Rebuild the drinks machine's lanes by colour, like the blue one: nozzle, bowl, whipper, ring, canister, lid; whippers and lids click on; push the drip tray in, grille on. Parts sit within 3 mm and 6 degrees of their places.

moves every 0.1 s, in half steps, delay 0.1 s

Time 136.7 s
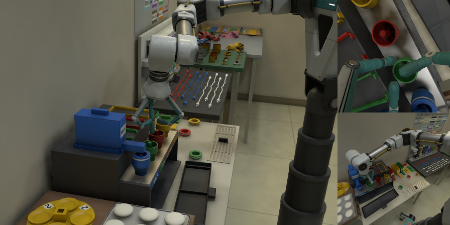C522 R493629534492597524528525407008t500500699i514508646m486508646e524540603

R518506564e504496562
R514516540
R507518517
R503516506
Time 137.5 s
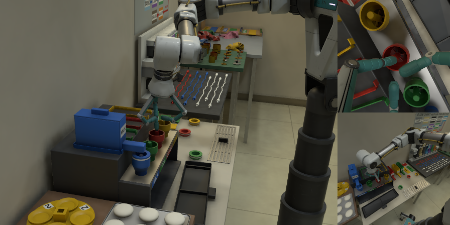C522 R495632543492597524528526407008t500500699i514508646m486508646e525541612

R502534500
R502536500t500500502
hold
R502534500t500501502
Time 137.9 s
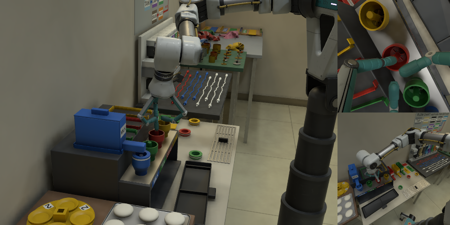C522 R495632543491597525528526408008t500500699i514508646m486508646e525542611

R502522502
R502508502t500501503
R502498502
R502490502
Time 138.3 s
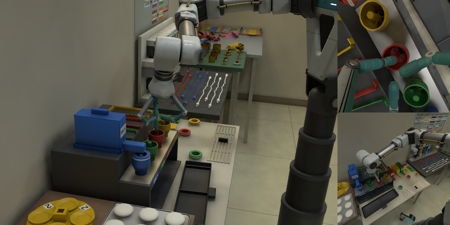C522 R495632543492597525528526408008t500500701i514508646m486508646e525541611

R504484499
R504480499t500498501
R504480497t500499499
Rt500500498
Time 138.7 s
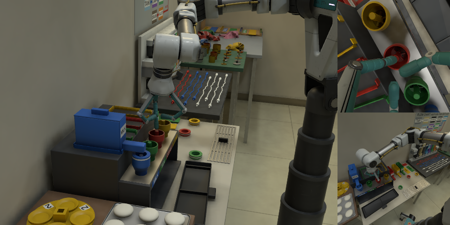C522 R495629543493597524528525407008t500500702i514508646m486508646e525540612

hold
hold
hold
R507498517
R513498538
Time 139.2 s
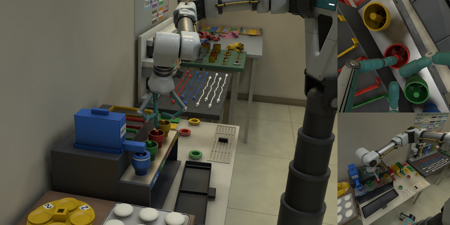C522 R495629543493597524528525407008t500500700i514508646m486508646e525540612

R519498568e511494569
R523498585e516490584
R524498591e521492590
R523500585e522492581
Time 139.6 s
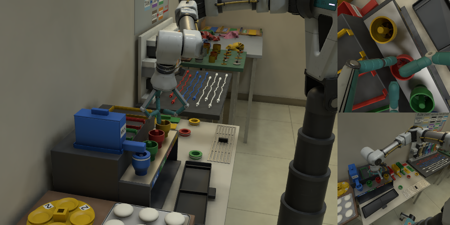C522 R498629554492597524528525407008t500500700i514508646m486508646e527539625

R518506564
R512514540
R508516519
R505516505
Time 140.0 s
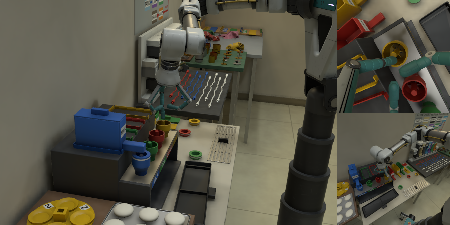C522 R500630565492597524528525407008t500500700i514508646m486508646e530539633

R504516499
R504518497
R502526500
R502532500
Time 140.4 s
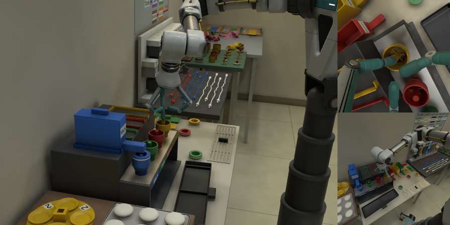C522 R500632565492597524528526407008t500500699i514508646m486508646e530539633

R502534500
R502536500
hold
R502532500t500501502
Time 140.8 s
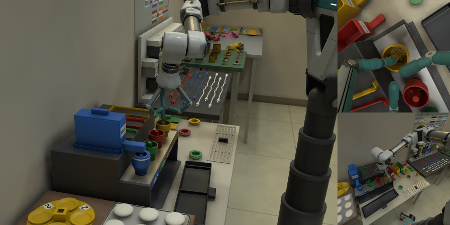C522 R500632565491597525528526408008t500500698i514508646m486508646e530540632

R502520500t500502502
R502506500
R502496500t500501502
R502488500t500501502
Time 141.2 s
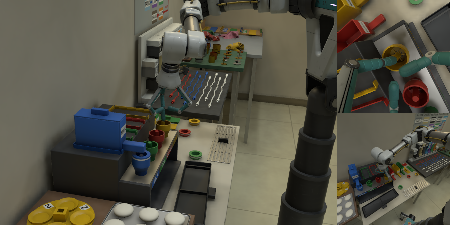C522 R500632565492597525528526408008t500500699i514508646m486508646e530540633

R504482499t500500502
R504478499
R504480499t500499499
hold
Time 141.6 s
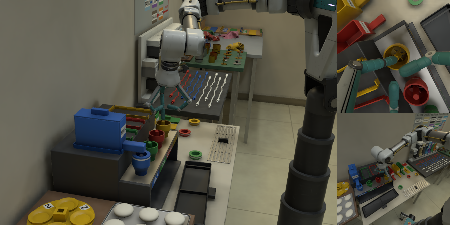C522 R500630565493597524528525407008t500501701i514508646m486508646e530538634

R504494497
hold
hold
hold
R511478504487500496500
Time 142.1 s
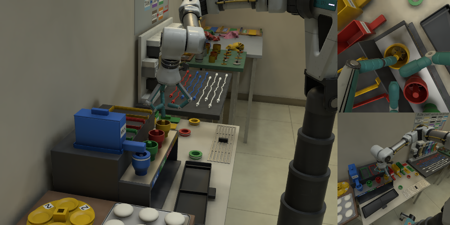C522 R500629565493597524528525407008t500500700i514508646m486508646e530538634

R521462512474500493500
R537452521463500489500
R548456525459500488500
R540470519469500490500
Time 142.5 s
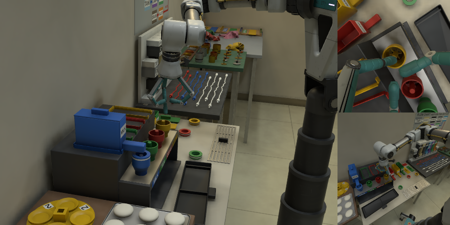C522 R504624566497599510529511405008t500500700i514508646m486508646e536536647

hold
hold
hold
hold
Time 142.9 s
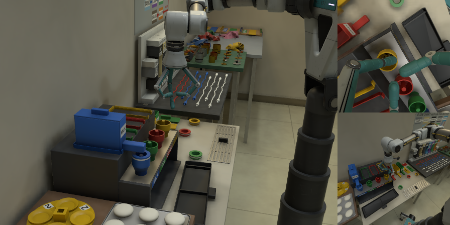C522 R508621568500600500529500404008t500500700i514508646m486508646e539536653

hold
Rt500495501i502501505m498501505
Rt500472507i513508528m487507528
Rt500438507i539522549m461522549
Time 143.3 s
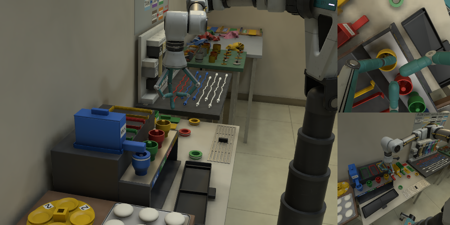C522 R508621568500600500529500404021t500490703i517510657m482510657e539536653

Rt500431502i555532544m445532544
Rt500436492i547527523m453527523
Ri524514505
Ri513508499m487507499
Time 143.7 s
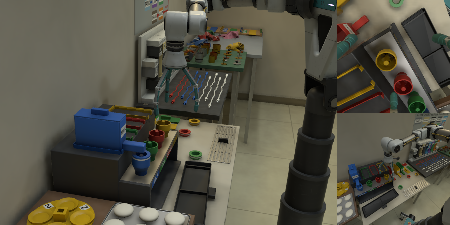C522 R508621568500600500529500404160t500412703i575543701m425543701e539536653

Ri507504499
hold
R511504506t500505500i494496500m505497500
R524518520t500511500i490494500m511494500
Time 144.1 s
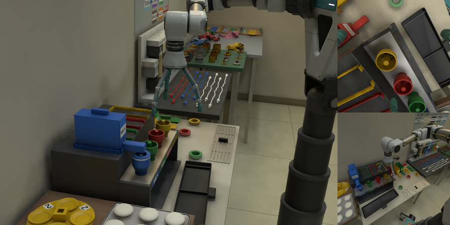C522 R509621568500600500529500404175t500405700i581547700m418547700e539536653

R544536536500502500500t500511500i490495500m510494500e530510541
R564552555t500511500i491495500m510495500
R576562567500504500500t500511500i491495500m510494500
R585570573t500511500i491494500m510494500
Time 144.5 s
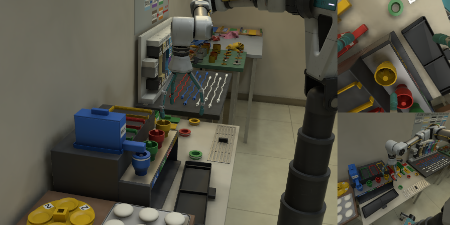C522 R517629576500600500528500404143t500421700i568539700m433539700e546539661

R586578575t500511500i491495500m510494500
R583584572500502500500t500511500i491495500m510494500
R569596560500504500500t500511500i491495500m510494500
R549612542t500511500i491494500m510494500
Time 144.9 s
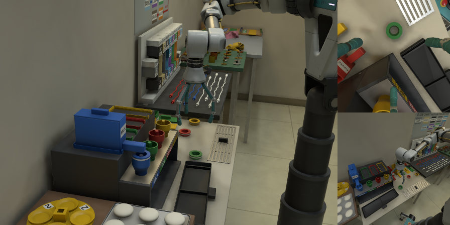C522 R529641586500600500527500404118t500434700i557533700m445532700e554543669

R531622523t500511500i490494500m510494500e516546501
R516628509500502500500t500511500i490494500m510494500e501548485
R509616502500502502500t500511500i490495500m510494500e494544481
R504596499t500512500i490494500m510494500e496542480
